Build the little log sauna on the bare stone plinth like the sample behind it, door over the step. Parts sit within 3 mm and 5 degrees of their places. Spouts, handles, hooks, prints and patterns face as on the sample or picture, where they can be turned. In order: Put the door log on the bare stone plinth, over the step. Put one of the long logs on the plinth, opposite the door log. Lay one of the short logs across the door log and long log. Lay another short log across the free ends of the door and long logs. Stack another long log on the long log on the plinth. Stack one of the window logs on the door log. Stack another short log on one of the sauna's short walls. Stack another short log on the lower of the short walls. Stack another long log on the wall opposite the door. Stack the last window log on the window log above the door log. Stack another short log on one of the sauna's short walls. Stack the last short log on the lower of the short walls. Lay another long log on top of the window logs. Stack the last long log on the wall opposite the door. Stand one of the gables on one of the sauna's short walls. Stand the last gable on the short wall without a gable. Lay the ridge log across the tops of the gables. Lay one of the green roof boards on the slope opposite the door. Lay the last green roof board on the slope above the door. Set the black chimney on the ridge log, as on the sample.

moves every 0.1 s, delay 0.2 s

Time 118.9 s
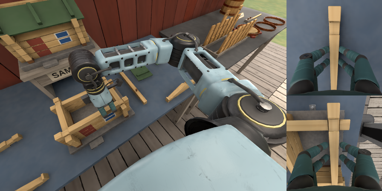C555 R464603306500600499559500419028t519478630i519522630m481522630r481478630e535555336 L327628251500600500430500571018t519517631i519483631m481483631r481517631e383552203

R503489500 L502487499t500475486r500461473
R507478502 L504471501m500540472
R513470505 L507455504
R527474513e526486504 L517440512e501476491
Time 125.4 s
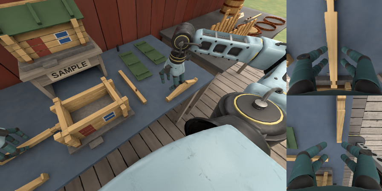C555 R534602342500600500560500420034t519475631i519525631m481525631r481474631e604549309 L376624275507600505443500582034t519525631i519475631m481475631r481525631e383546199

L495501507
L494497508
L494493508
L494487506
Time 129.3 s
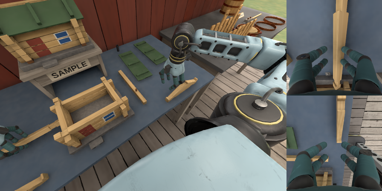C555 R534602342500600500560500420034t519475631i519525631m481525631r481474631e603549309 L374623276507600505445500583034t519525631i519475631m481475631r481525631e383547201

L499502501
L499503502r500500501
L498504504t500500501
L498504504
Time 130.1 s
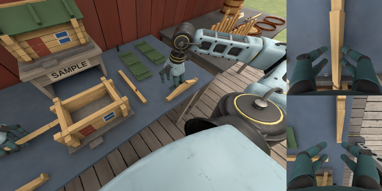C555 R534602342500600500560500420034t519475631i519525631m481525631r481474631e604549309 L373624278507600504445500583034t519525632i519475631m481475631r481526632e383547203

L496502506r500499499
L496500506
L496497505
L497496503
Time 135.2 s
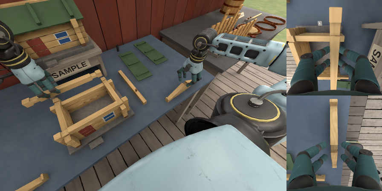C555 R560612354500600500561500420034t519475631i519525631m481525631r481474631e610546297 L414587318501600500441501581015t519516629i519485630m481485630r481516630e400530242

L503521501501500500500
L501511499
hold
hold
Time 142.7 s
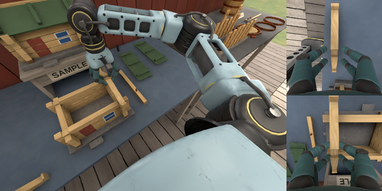C555 R465584331500600500420500441015t519485629i519516630m481516630r481485630e540543337 L387611227501600500432500573034t519525631i519475631m481475631r481525631e404561152

hold
R502501500 L501501500
R503502500500500501500 L502503500500500501500
R504505501499501501500 L502508500
R504507501499501502500 L502512500
R503508501 L501515500
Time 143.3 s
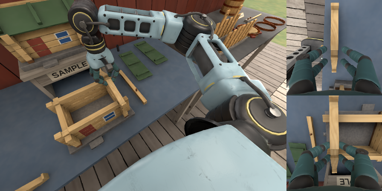C555 R465585331500600500420500441015t519485629i519516630m481516630r481485630e540543337 L387612227500600500432500573034t519525631i519475631m481475631r481525631e404560152

R502508500 L501516500
R501507500t499524488i500459470m500459470 L501514500
R501507500 L501510500
R502505500
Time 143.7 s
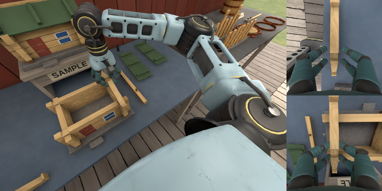C555 R465587332498600499419498441015t519485629i519516630m481516630r481485630e542544337 L387617227500600500432500573034t519525631i519475631m481475631r481525631e404560152

R502503500
hold
R501500499
hold
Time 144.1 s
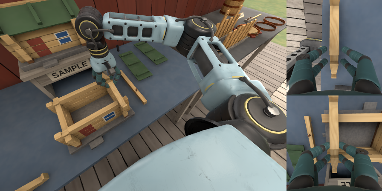C555 R465589332498600499419498441015t518485629i519516630m481516630r481485630e542545338 L387619227500600500432500573034t519525631i519475631m481475631r481525631e404560153

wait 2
Rt500518492i500467480m500467480r500531482 L501500499t500495500i500506500m500506500r500494500
Rt500506498i500488495m500488495r500512496 Lt500496500i500504499m500504499r500495499
Rt500499500i500501500m500501500r500499500 Lt500488497i500519494m500519494r500480494
Rt500497500i500503500m500503500r500497500 Lt500496500i500505500m500505500r500495500
R502499500t500495500i500505500m500505500r500495500 Lt500497501r500497501
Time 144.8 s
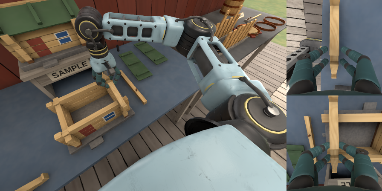C555 R465589332498600499419498441016t518484629i519516630m481516630r481484630e542545338 L387619227500600500432500573028t519522631i519478631m481478631r481522631e404560152

Rt500492501i500507500m500507500r500492500 Lt500495499i500508498m500509498r500490497
Rr500492500 Lt500483492i500526487m500527487r500473486
R501499500r500495500 Lt500473485i500539474m500540474r500460473
R501495499 L501495500t500474485i500539473m500540472r500460472e500504501
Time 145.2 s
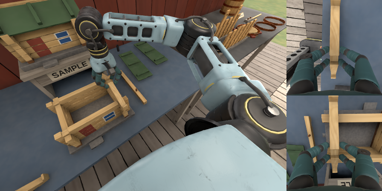C555 R465589332498600499419498441026t518479630i519521630m481522631r481480631e542545338 L387619227500600500432500573019t519518631i519483631m481482631r481517631e404560152

R502490500 L502487500t500475486r500461473
R504477502 L503471502500498500500i500539473r500462473
R507467506 L505455507500496500500t500476487
R513470516 L509440518500489500500
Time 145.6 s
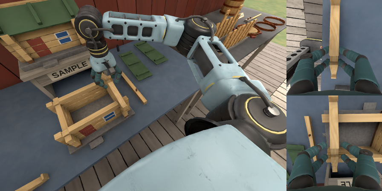C555 R465588332498600499419498441034t518475631i519525631m481525631r481475631e542545338 L387618227500600500432500573015t519515629i519484630m481484630r481515630e405561152

R521484526500500499500 L515433531500482500500
R529509538500501499500 L523440547500472500500
R535531546 L530451561500464500500
R538550549501501499500 L535465571500458499500e464447572
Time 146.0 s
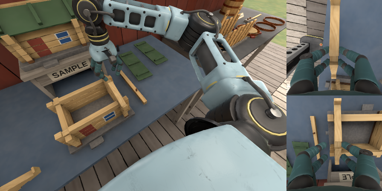C555 R468580336498600499419498441035t518475631i519525631m481526631r481475631e544542338 L389602232500600500425500567015t519515629i519484630m481484630r481515630e400558157

R537562547501501499500 L537474576500454499500
R531570539 L537480578500453499500
R524573529501501499500 L537482578501452499500
R516567517 L538483578501452499500
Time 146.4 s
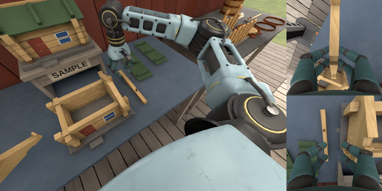C555 R479592350499600499418499442035t518475631i519525631m481526631r481475631e554547338 L398589252499600500405500530015t519515629i519484630m481484630r481515630e388542177

R509557508 L538483577501453500500e512463585
R504539502 L535485572501456500500e518470578
R502524500 L532487565502461500500e521477566
R501511499 L524495549502470500500e519487551
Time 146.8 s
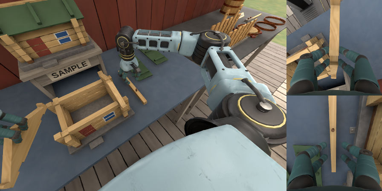C555 R485614358500600499418500443035t518475631i519525631m481526631r481475631e558555337 L409583276500600499402499479015t519515629i519484630m481484630r481515630e387528204

L517503534502479500500
L510510518
L505512508501494499500
L502509502
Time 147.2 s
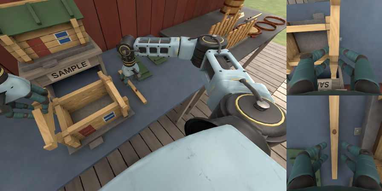C555 R485621358500600500418500443035t518475631i519525631m481526631r481475631e558558336 L417581294499600499416499445015t519515629i519484630m481484630r481515630e392522222

hold
L500501500501500500500
hold
hold
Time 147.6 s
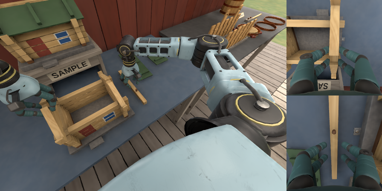C555 R485620358500600500418500443035t518475631i519525631m481526631r481475631e558558336 L418584297500600499419500441015t519515629i519484630m481484630r481515630e393523224

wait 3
L500499498
hold
L499499498
hold
Lt500477488i500539472m500540471
hold
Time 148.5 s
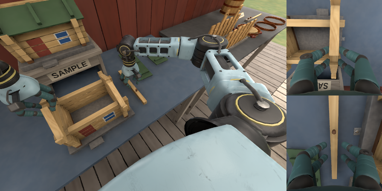C555 R485620358500600500418500443035t518475631i519525631m481526631r481475631e558558336 L418584297500600500419500441015t519515629i519484630m481484630r481515630e393523224

hold
R500501499 L501502499
R500504499 L501506499501500500500
R501508500 L501510499
R501512500 L501512499502499500500
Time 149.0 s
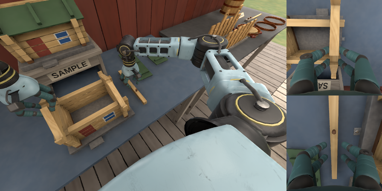C555 R485620358500600500418500443035t518475631i519525631m481526631r481475631e558558336 L418584297500600500419500441015t519515629i519484630m481484630r481515630e393523224

R501515499 L501511498
R501516499 L501509499
R500513499 L500508498
R500509499500500501500 L500507499
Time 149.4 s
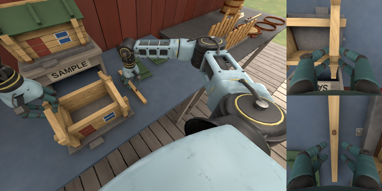C555 R485624358500600500418500443035t518475631i519525631m481526631r481475631e558559336 L418588297500600502420501440015t519515629i519484630m481484630r481515630e392525224

R500505499 L500506499
hold
hold
hold
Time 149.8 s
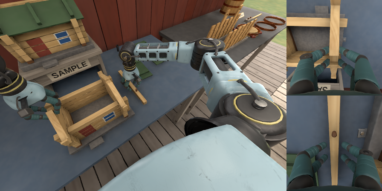C555 R485628358500600500418500443035t518475631i519525631m481526631r481475631e558560336 L418591297500600502420501440015t519515629i519484630m481484630r481515630e392526224

R500500499t500505500i500495500m500495500r500505500 Lt500482492i500531481m500532480r500469482
R500501499t500504500i500497500m500496500r500504500 Lt500494498i500512496m500512496r500489496
Rt500512497i500482495m500481495r500518495 Lt500501500i500499500m500499500r500501500
Rt500504500i500496500m500496500r500504500 Lt500503500i500497500m500497500r500503500
Rt500503501i500497501m500497501r500503501 Lt500504500i500496500m500496500r500504500
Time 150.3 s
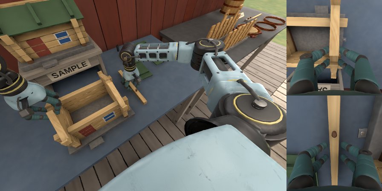C555 R485628359499600500418499443029t518478631i519523631m481523631r481477631e558561336 L418591297500600502420501440016t519516629i519484630m481483630r481515630e392526224

Rt500505499i500492498m500491497r500509497
Rt500517493i500474488m500473487r500527487
R501499499t500526485i500461474m500460473r500539473 L500498499t500502500i500497500m500498500r500503500
R501495499t500526485i500461473m500460473r500539473 L500495499t500503501m500497500r500504500
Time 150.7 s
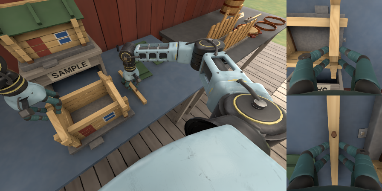C555 R485628359499600500418499443019t518482631i519518631m481518631r481482631e558561336 L418591297500600502420501440024t519520630i519480630m481480630r481519630e392526224

R501489499m500461473 L500489498i500497501r500504501
R500476499t500524487r500538474 L498477495t500502501
R500462498 L495465491t500502501i500498501m500499501
R498448496500497500500e500480502 L488458483
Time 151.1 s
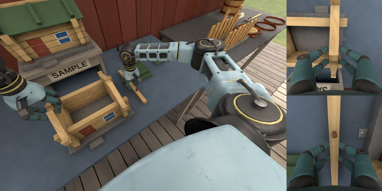C555 R485627358499600500418499443015t518485629i519516630m481516630r481485629e558560336 L418590297500600502420501440029t519523630i519477630m481477630r481523630e392525224

R494438492500493500500e495476503 L482456474
R486433484500485500500 L473457463499500500500m500499500e494493463
R477430476500476500500 L467458455e493496456
R468428466500466499500 L463458451
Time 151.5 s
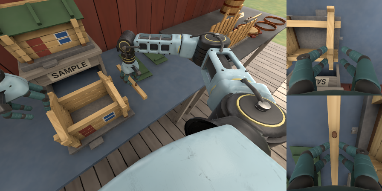C555 R485613358499600500419499441015t518485629i519516630m481516630r481485629e559555336 L415578293500600502420501440033t519525631i519476631m481476631r481524631e391522218

R461429459501458499500 L463460451498500500500
R457436454501452500500 L467465457
R455446452500450500500 L473472465
R455461451500449500500 L482481476
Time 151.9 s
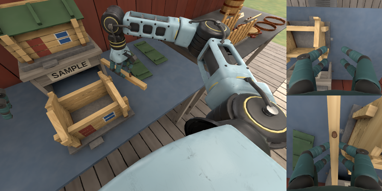C555 R476591349500600500442500418015t518485629i519516630m481516630r481485629e551546338 L404565279500600502420501440033t519525631i519476631m481475631r481524631e389522203

R455475451500449500500e449483490 L490488485
R455487452500449500500e453484487
R456493453500451500500e454488485
R461496457500455501500e459492485
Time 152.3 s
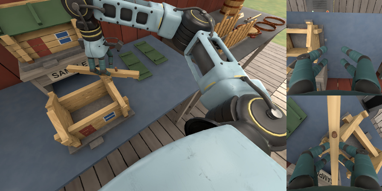C555 R461577334500600500495500400015t518485629i519516630m481516630r481485629e536540336 L397558270500600501420501440033t519525631i519476631m481475631r481524631e389523196

R467498463500462501500
R476504473500472501500
R485509483500482501500
R493513491499490501500
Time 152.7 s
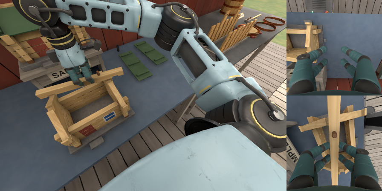C555 R448575320500600500545500410015t518485629i519516630m481516630r481485629e522536331 L397557269500600500420500440033t519525631i519476631m481475631r481524631e389523195

R498512496
R501508498
R501504499500500500500
hold
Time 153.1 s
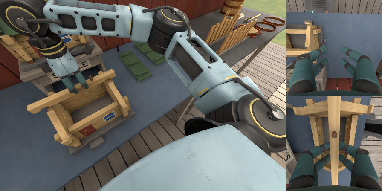C555 R444578316500600500559500419015t518485629i519516630m481516630r481485629e518538330 L397557269500600500420500440033t519525631i519476631m481475631r481524631e389523196

hold
hold
R502499500
hold
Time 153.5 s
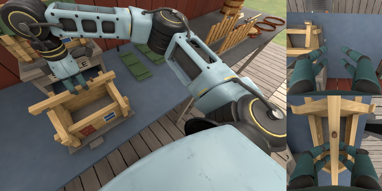C555 R444579315500600500559500419015t518485629i519516630m481516630r481485629e518538330 L397557269500600500420500440033t519525631i519476631m481475631r481524631e389523195

L502499500
R503499501 L503499500
hold
Rt500523488i500461472m500461472r500538475
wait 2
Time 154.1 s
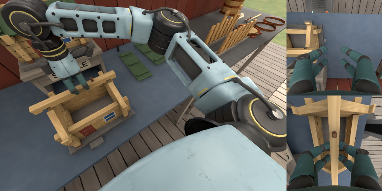C555 R444579316500600500559500419015t518485629i519516630m481516630r481485629e518538330 L397557269500600500420500440033t519525631i519476631m481475631r481524631e389523196

R501502500
R502506501499500500500
R502510501
R502513502498500499500
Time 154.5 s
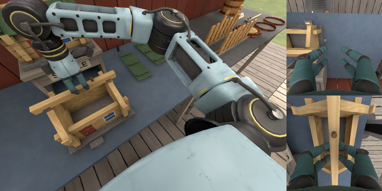C555 R444580316500600500559500419015t518484629i519516630m481516630r481485629e518538330 L397557269500600500420500440033t519525631i519476631m481475631r481524631e389523196

R502512501
R502510501
R502508500
R502507500
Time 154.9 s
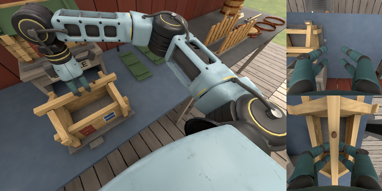C555 R444584316501600498559498419015t518484629i519516630m481516630r481485629e518540330 L397557269500600500420500440033t519525631i519476631m481475631r481524631e389523196

R502506500 L502499500
hold
hold
hold
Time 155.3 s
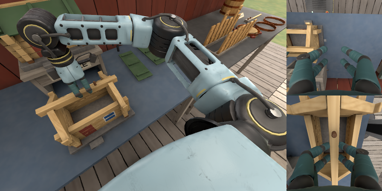C555 R444586316501600498559498419015t518484629i519516630m481516630r481485629e519541331 L397557269500600500420500440033t519525631i519476631m481475631r481524631e389523196

hold
Rt500518492i500469481m500468481r500530483
Rt500506498i500488496m500488496r500511496
Rt500499500i500501500m500501500r500499500
R501498499t500497500i500503500m500503500r500497500
R501496499
R501491500
R502477502
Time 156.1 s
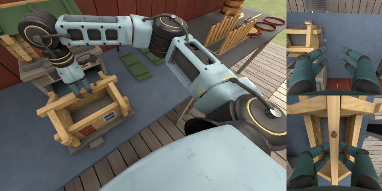C555 R444586317501600498559498419020t518482630i519518630m481518630r481482630e519542331 L397557269500600500420500440033t519525631i519476631m481475631r481524631e389523196

R504463505t500501500
R508454514500501500500t500499500i500502500m500502500r500499500
R513455525500502500500t500498501i500503501m500503501r500497501e511474498
R521472539500503500500t500497501i500503501m500503501e520479503
